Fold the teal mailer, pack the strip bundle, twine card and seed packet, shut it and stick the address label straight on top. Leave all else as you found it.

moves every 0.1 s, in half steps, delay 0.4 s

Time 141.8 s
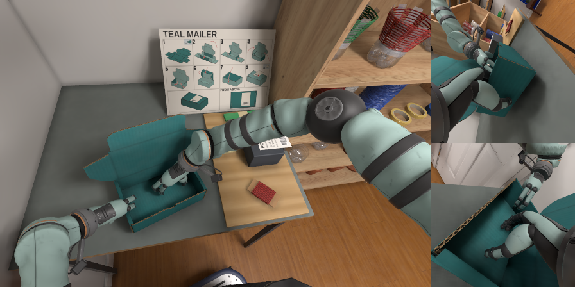C555 R484652312494599508413499451058t518506606i518574606m504579605e557561309 L454648294498591542418522447011t510472603i519450605m503448605e458626198

R548462521497530501500 L487430440509466500500e510506449
R552484526496534500500 L491446455506474501500
R555494529496534498500 L495476479
R555498529498534499500
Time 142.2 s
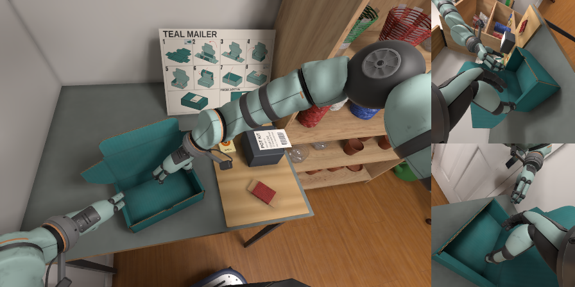C555 R488631313493599508409498458067t513500605i518579605m504579605e562541311 L452629285490589544427524435035t512484604i518436606m503437605e454625191

R553498528497536501500
R552498526497536501500
R552498526498534499500 L504498497500498500500
R554498527498534499500
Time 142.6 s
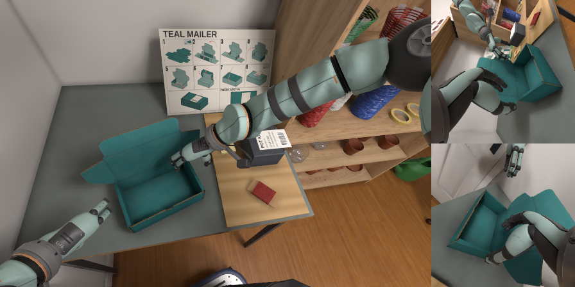C555 R499628318495600508402497482067t513499605i518579605m504579605e572533312 L449620278482587545437526426036t512485604i518436606m503436605e455626183

R554496527497534501500
R551496527497534501500
R549498531498534499500
R546498538498536499500
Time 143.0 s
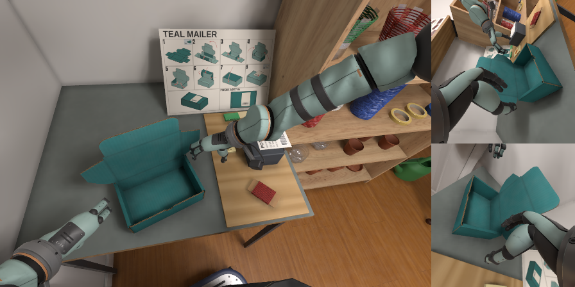C555 R510628325497600507401496509067t513499605i518579605m504579605e581530313 L449620278482588545438526426036t512485604i518436606m503436605e456626183

R542498545497536501500
R531498537500526500500
R514498518500512500500 L501496498
hold
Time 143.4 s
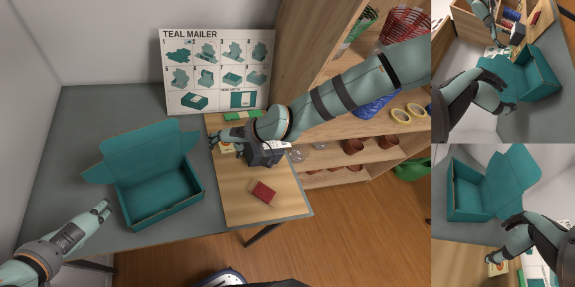C555 R522628332498600506407496536067t513499605i518579605m504579605e589528313 L450620278482588545438526426036t512485604i518436606m503436605e456626183

hold
hold
L501498498
hold
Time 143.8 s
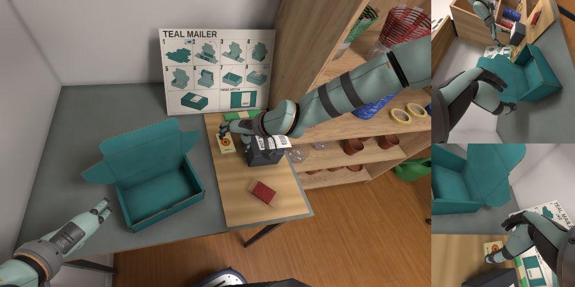C555 R527628339498600505414496550067t513499605i518579605m504579605e592528313 L450620278482588545438526426036t512485604i518436606m503436605e456626183

L502498496
hold
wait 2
R499496497 L501496498
Re490496497 L501494498e491508505
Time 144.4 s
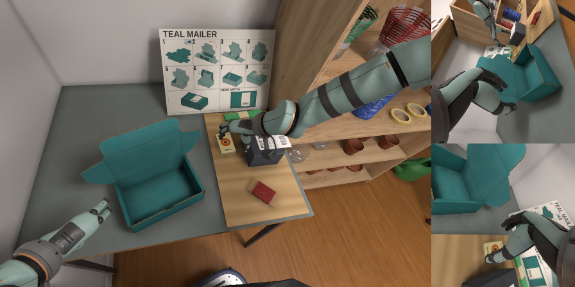C555 R527628338499600505414496550067t513499605i518579605m504579605e592528313 L450620278482588545438526426036t512485604i518436606m503436605e456626183

R501496498e494498495 Le484516510
Re498502495 Le477522511
Re498502495 L501496498e475520510
R501498498e498502495 L501498498e479518510
R501498498 L501498498e488512507
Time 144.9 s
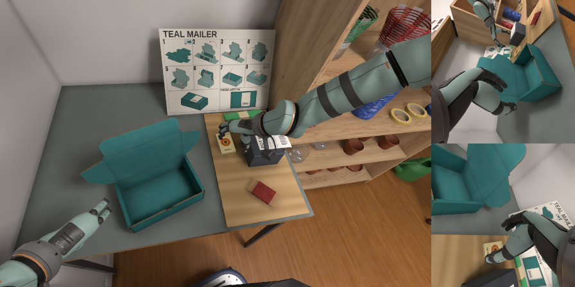C555 R527628338499600505414496550067t513499605i518579605m504579605e591527313 L450620278482588545438526426036t512485604i518436606m503436605e455626183

L501496498e494504504
hold
hold
hold
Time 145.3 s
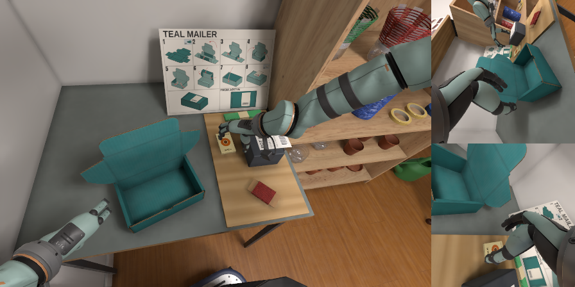C555 R526628338498600505414496550067t513499605i518579605m504579605e591528312 L449621278482588545438525426036t512485604i518436606m503436605e450631185

hold
hold
Re515512505
Re531524509
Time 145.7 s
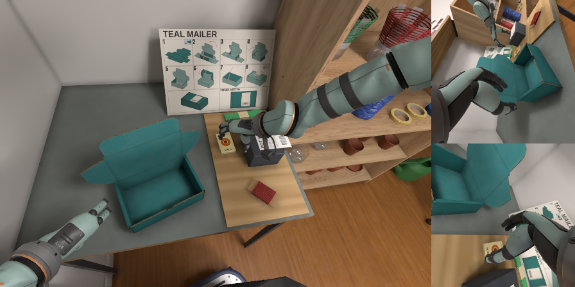C555 R526628338499600505414496550067t513499605i518579605m504579605e591528311 L449620278482587545438526426036t512485604i518436606m503436605e449631186

Re538530510
Re542536510
Re542544510
Re545550509
Re550560507
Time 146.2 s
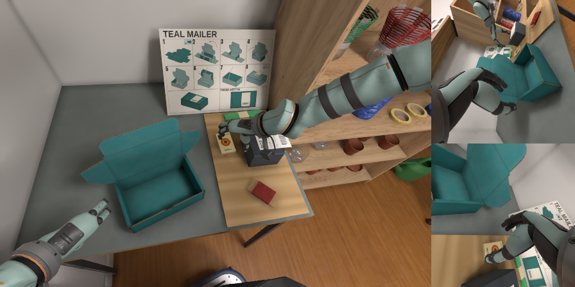C555 R526628338499600505414496550067t513499605i518579605m504579605e594530312 L449620278482588545438526426036t512485604i518436606m503436605e450631186

Re548568506
Re544576502
Re541578498
Re531582495
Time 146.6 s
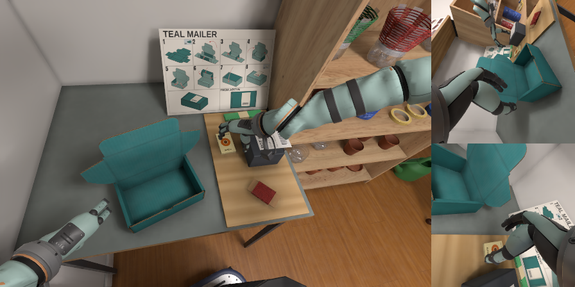C555 R526628338499600505414497550067t513499605i518579605m504579605e604539314 L449620278482588545438526426036t512485604i518436606m503436605e449631186

Re529586492
R499498497e521592488
Re517592484
Re508596479
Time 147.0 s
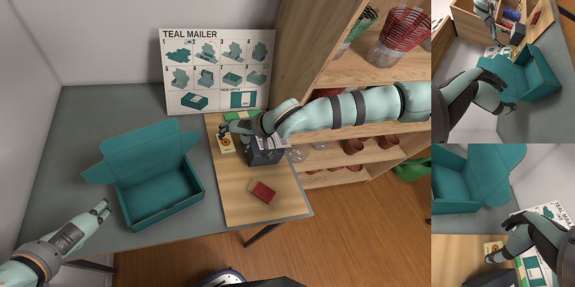C555 R526628338499600505414497550067t513499605i518579605m504579605e614555315 L449620278482588545438526426036t512485604i518436606m503436605e449631186

Re499602475
R501496498e495572479
Re495530491
hold
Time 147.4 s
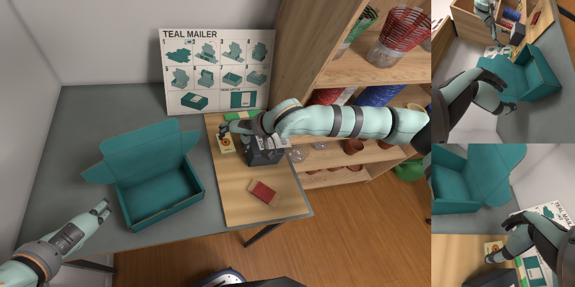C555 R527628338499600505413497550067t513499605i518579605m504579605e619574312 L449620278482588545438526426036t512485604i518436606m503436605e449631186

hold
hold
R511496532500516500500t500503500i500495500m500495500
R521496566500530500500t500504500
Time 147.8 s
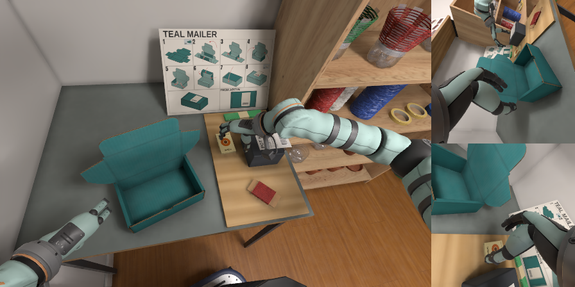C555 R527628339499600505414497550067t513499605i518579605m504579605e619588308 L449620278482587545438526426036t512485604i518436606m503436605e449631186

R525496575499534502500i500495500m500495500
R525496577499536502500t500504500i500496500m500496500
R525496577500536500500t500504500
R527494576500536500500t500499500i500499500m500499500
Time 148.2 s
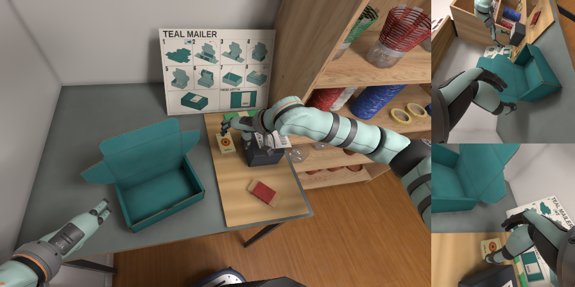C555 R528628344499600505418497557063t513501605i518577605m504577605e619588308 L449620278482587545438526426036t512485604i518436606m503436605e449631186

R527494576500536500500t500506500i500495500m500497500
R525494577499536502500t500501500i500499500m500499500
R525494577500538500500t500504500i500497500m500498500
R525496575502536501500t500499500i500502500m500501500
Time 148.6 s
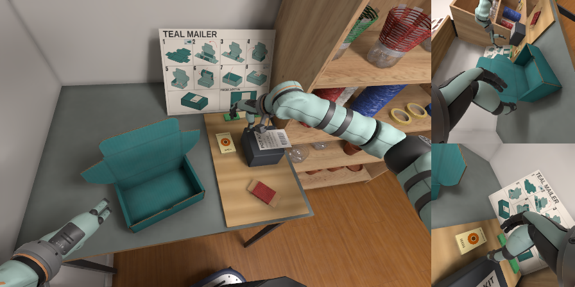C555 R534628361500600503436497577054t513505605i518572605m504572605e616587310 L449620278482588545438526426036t512485604i518436606m503436605e449631186

R526500578502536501500
R524508574500534500500t500499500
R516538553500526500500
R510564529503516499500
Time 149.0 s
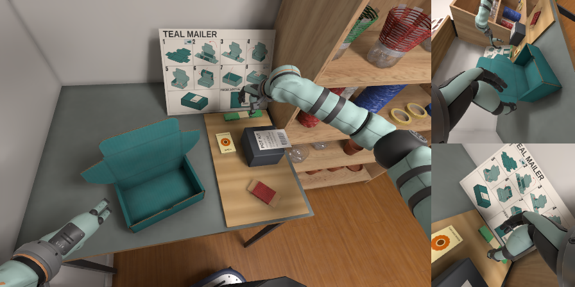C555 R539628378500600502459499591050t513508605i518569605m504570605e610586312 L449620278482588545438526426036t512485604i518436606m503436605e449631186

R505546512
R504514502
hold
hold
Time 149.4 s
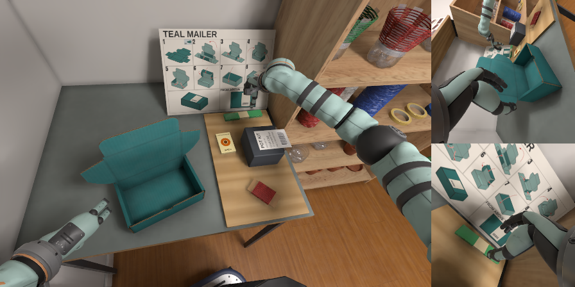C555 R544634392500600500480500598052t513507605i518571605m504571605e600586314 L449620278482588545438526426036t512485604i518436606m503436605e449631186

R502524501502490501500
R504552504500482500500
R504564504500486500500
R502566501
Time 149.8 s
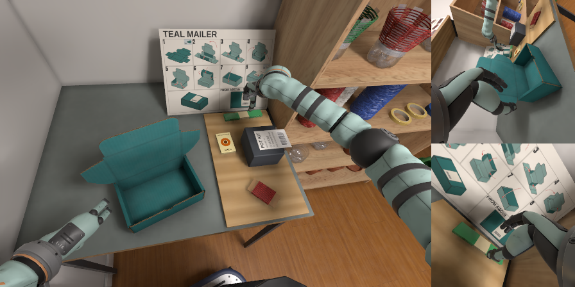C555 R544639393500600501481499598052t513507605i518571605m504572605e597589313 L449620278482588545438526426036t512485604i518436606m503436605e449631186

R502550496
R502528496
R502512496
hold
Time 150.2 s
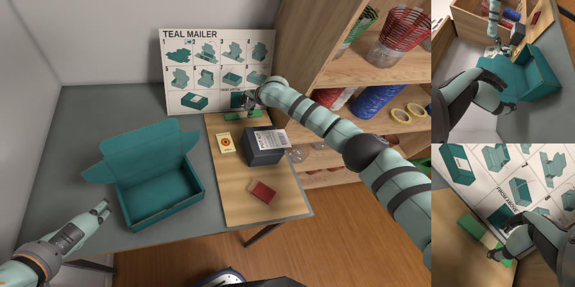C555 R545651394500600501472499596052t513507605i518571605m504572605e595592312 L449620278482588545438526426036t512485604i518436606m503436605e450631186

hold
hold
Rt500504500i500495500m500495500
hold
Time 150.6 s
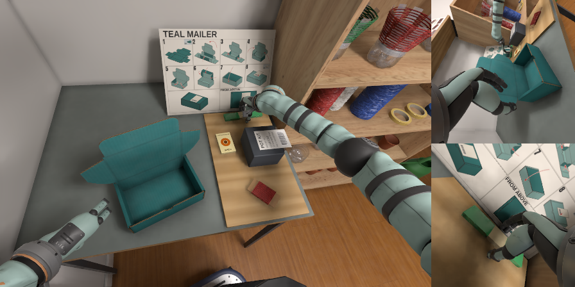C555 R545657394500600501472499596052t513507605i518571605m504572605e591595311 L449620278482588545438526426036t512485604i518436606m503436605e449631186

Ri500495500m500495500
Rt500504500i500495500m500495500
Ri500495500m500495500
Rt500504500i500495500m500495500
Rt500504500i500495500m500495500
R499496497t500504500i500495500m500495500
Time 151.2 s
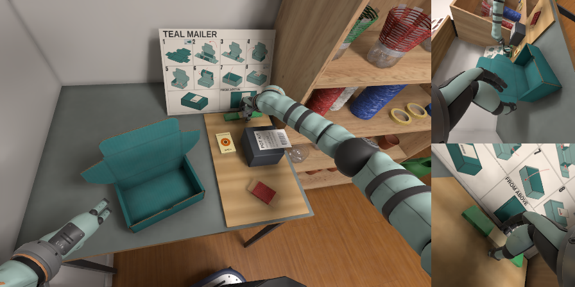C555 R545657394500600502472499596044t513510605i518567605m504567605e591595311 L449620278482588545438526426036t512485604i518436606m503436605e450631186

Rt500505500i500495500m500495500
Rt500505500i500495500m500495500
Rt500506500i500495500m500495500
Rt500505499i500498499m500499499
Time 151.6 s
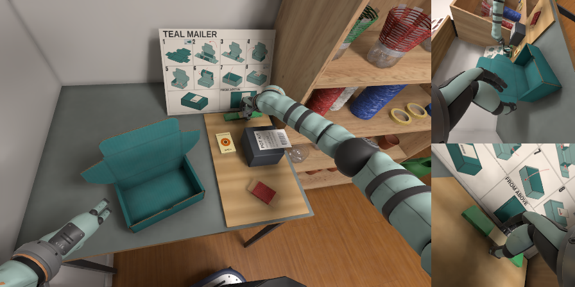C555 R545657394500600502472499596035t513514605i518561605m504561605e591595311 L449620278482588545438526426036t512485604i518436606m503436605e450631186

Rt500511497i500494498m500497498
Rt501517496i499491497m500495498
Rt501517495i499490497
Rt501517496i499489497m500493498
hold
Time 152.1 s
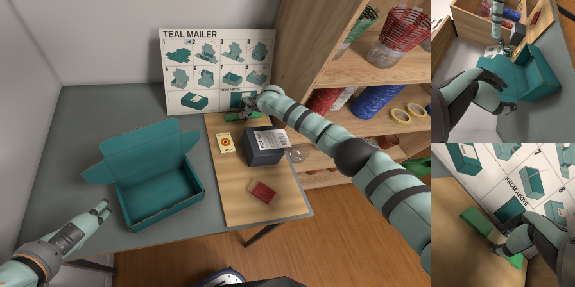C555 R545657394500600502472498596027t513517605i518557606m504557606e591595311 L449620278482588545438526426036t512485604i518436606m503436605e450631186

hold
hold
hold
R501492498
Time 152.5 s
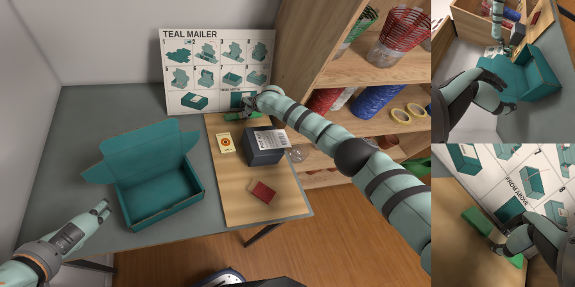C555 R545657394500600502472499596025t513519604i517557605m503557605e591595311 L449620278482588545438526426036t512485604i518436606m503436605e450631186

R501484498
R502470496
R502452496
R500436496
R500424496
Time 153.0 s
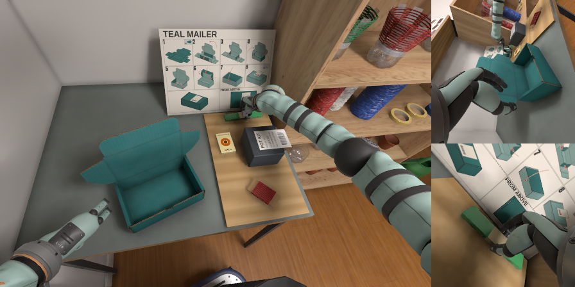C555 R545656394500600502472498596025t513519605i517556605m503557605e591595311 L449620278482588545438526426036t512485604i518436606m503436605e450631186

R501436498e515470510
R501466498
hold
hold
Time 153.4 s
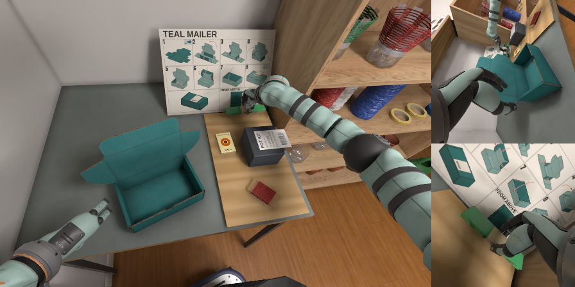C555 R545645394500600502472498596025t513519605i517556605m503557605e595592312 L449620278482588545438526426036t512485604i518436606m503436605e450631186

hold
R496458485500498500500
R491424469
R483442440500494500500
